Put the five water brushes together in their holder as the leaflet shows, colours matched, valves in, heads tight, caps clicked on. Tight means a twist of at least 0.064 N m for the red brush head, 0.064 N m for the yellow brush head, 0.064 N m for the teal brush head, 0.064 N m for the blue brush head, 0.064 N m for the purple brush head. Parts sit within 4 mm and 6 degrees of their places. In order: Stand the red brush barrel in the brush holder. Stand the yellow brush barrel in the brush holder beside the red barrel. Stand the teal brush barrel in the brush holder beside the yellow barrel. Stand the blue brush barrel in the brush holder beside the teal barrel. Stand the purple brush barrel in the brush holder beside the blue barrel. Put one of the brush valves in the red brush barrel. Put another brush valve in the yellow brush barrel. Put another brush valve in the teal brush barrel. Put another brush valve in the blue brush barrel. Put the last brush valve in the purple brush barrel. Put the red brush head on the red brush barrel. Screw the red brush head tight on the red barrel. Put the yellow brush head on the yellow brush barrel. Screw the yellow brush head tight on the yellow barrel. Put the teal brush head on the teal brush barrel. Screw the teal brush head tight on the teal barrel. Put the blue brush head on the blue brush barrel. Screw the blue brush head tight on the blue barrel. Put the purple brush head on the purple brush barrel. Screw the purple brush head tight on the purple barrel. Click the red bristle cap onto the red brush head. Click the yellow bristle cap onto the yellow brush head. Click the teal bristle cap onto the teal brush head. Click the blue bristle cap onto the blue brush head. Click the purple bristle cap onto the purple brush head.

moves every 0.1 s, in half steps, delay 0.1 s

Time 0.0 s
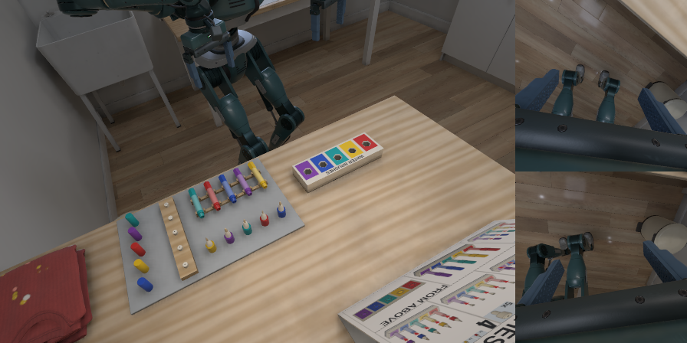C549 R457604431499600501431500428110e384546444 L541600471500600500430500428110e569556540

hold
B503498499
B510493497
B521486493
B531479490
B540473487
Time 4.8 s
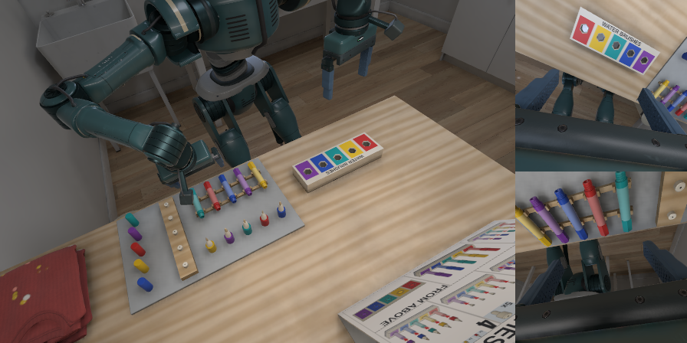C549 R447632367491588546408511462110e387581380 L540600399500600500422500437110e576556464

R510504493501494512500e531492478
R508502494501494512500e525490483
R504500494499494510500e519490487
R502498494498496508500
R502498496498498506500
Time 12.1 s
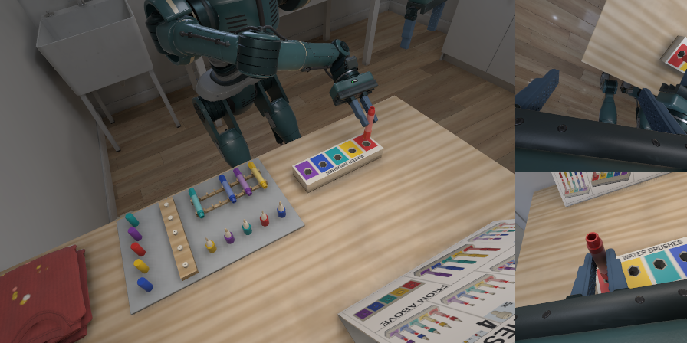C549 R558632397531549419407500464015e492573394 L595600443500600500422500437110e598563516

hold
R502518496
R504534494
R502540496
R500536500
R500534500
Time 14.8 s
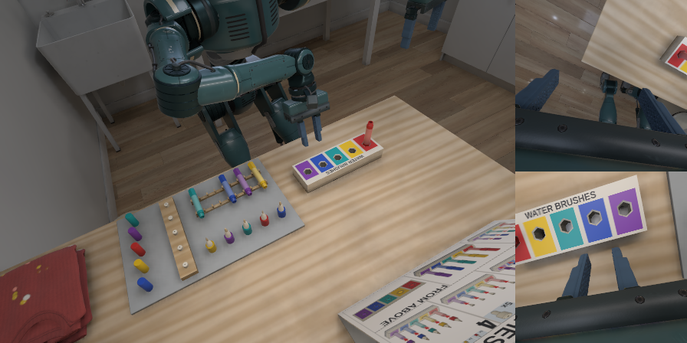C549 R514643394507598480409498459030e444573367 L595600443500600500422500437110e598562516

R400510463557498525500
R400510463557498523500
R402510465555496523500
R406510465551496523500
R429512474539498518500
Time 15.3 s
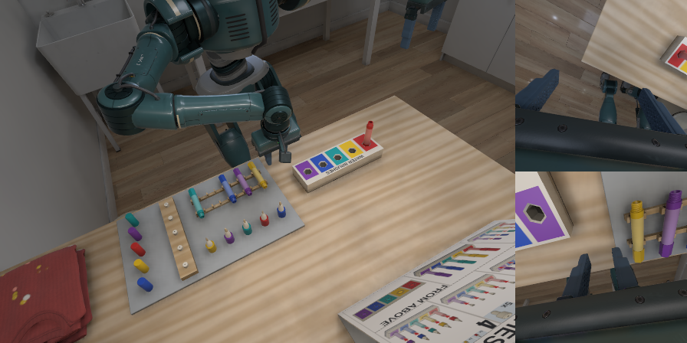C549 R488646384485594530410500457030e422578366 L596600443500600500422500437110e598562516

R453514482527498513500
R478510491
R492504496
R500500500500500500500
hold
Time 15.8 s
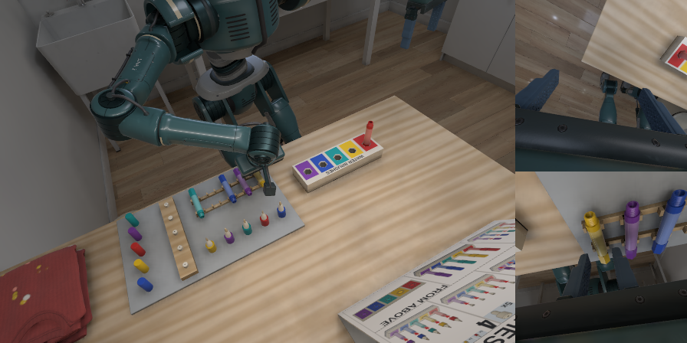C549 R480648381478587545410500456030e420580367 L596600443500600500422500437110e598562516

hold
R500516498
R500530496500498502493
R500536496
R502532498
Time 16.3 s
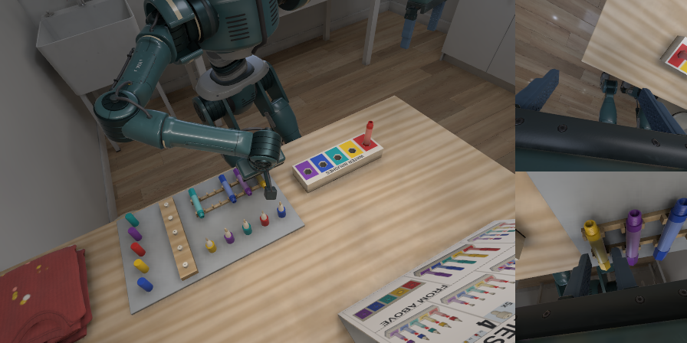C549 R480653380477586545411500455023e421582367 L596600443500600500422500437110e598562516

R500520500
hold
hold
R500500500498500500485
hold
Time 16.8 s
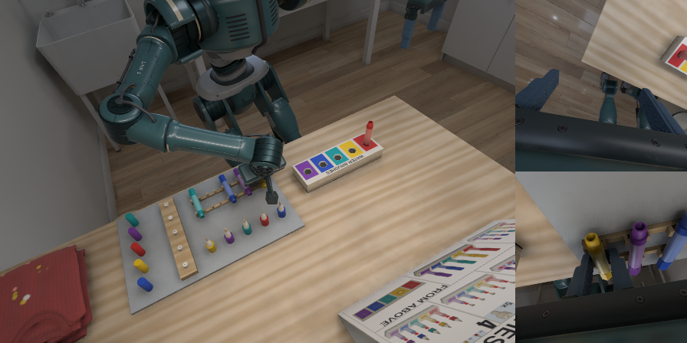C549 R480655380477586545411499455021e422584367 L596600443500600500422500437110e598562516

hold
hold
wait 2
R500474500
R504448500498500498500
R532438504482502491500e502460496 L500500500
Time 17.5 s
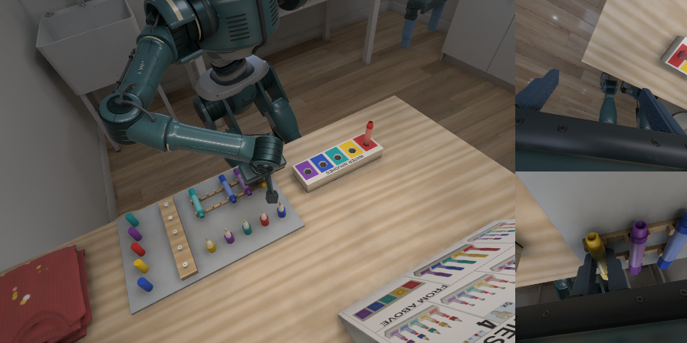C549 R480652380477587544411499455015e420581367 L596600443500600500422500437110e598562516

R565446511461502484500e516460495
R585460516449502479500e534464494
R591472515447502477500
R593480513447502475500
R595482511445502475500
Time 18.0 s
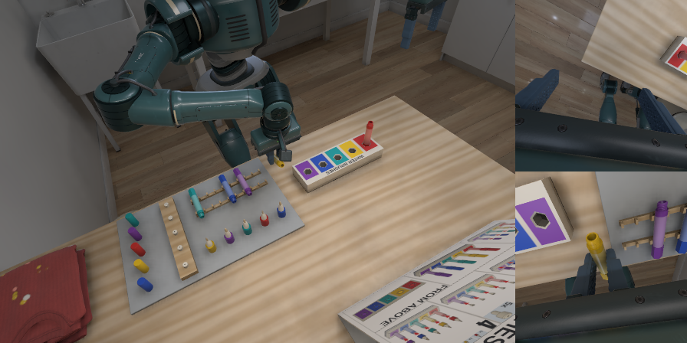C549 R498641383493599508410497457015e430573366 L596600443500600500422500437110e598563516

R593482513445504475500
R591480513445504475500
R591478513445504475500
R591476513443502475500
R591474515443502475500
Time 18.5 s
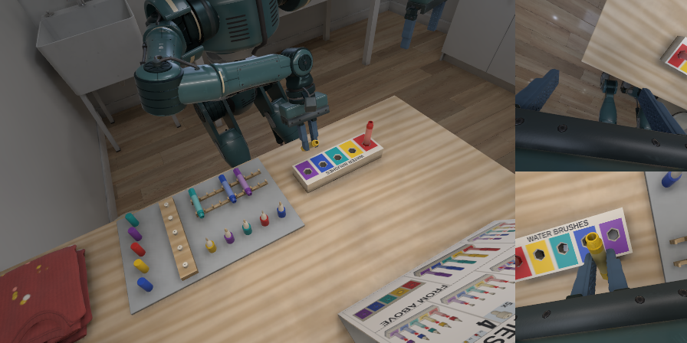C549 R523636386515590458408497461015e456568370 L596600443500600500422500437110e598563516

R589474515445504477500
R587482516447504477500
R583492514449502479500
R559512513461500484500e579512560
R532526508477500489500e554504547
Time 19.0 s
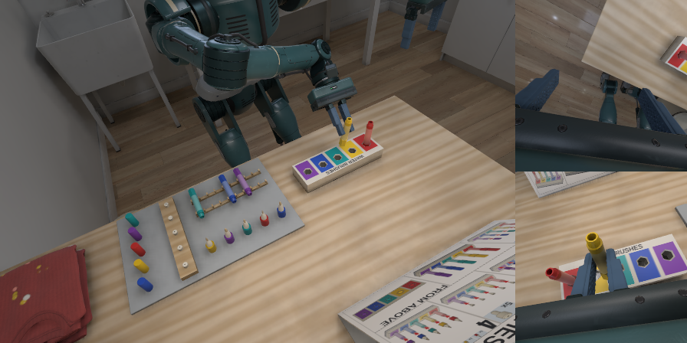C549 R545631390529555422407498464015e483569385 L596600443500600500422500437110e598563516

R512522501
R504508498498500500500
hold
hold
R498508500
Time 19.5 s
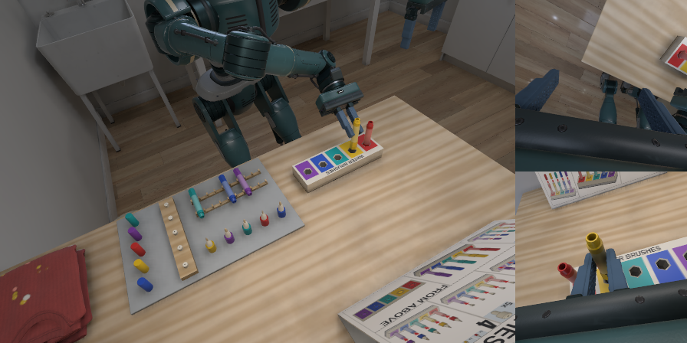C549 R548635391531549418407499464015e487569388 L596600443500600500422500437110e598563516

R496516502500502500500
R496526502
R500530500
R500534500
R500532500
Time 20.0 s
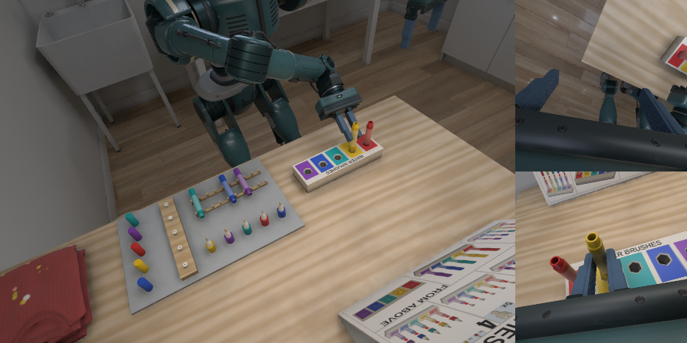C549 R548640391530549418406499465015e488574390 L596600443500600500422500437110e598563516

R500520500
hold
hold
hold
R498504500502500502516
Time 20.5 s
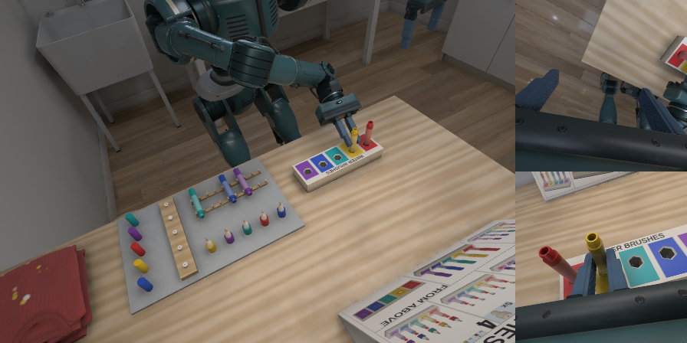C549 R548643391530548418406499465015e488575390 L596600443500600500422500437110e598563516

R498502500
hold
R500494504
R493484520
R482474541
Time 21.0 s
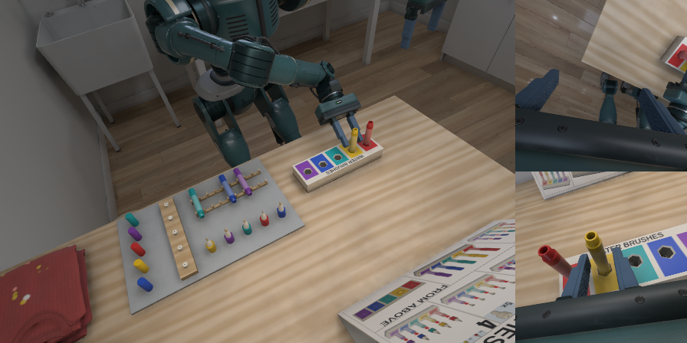C549 R547642393530549418406498465031e488574390 L596600443500600500422500437110e598563516

R461464556506500502500e504468506
R437464555514500505500e492452494
R415476526527498511500
R399496491537498516500
R396508463541500518500
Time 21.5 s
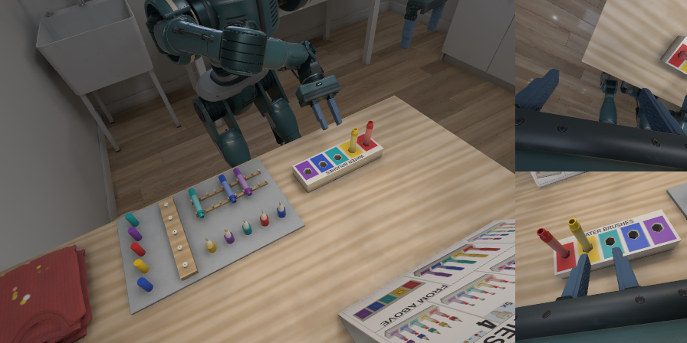C549 R529636401527565429407498463031e480565383 L596600443500600500422500437110e598563516

R396514455541500518500
R399516453541498518500e344500428
R399516451541498518500e335504444
R397516451541498518500
R399514453541498518500
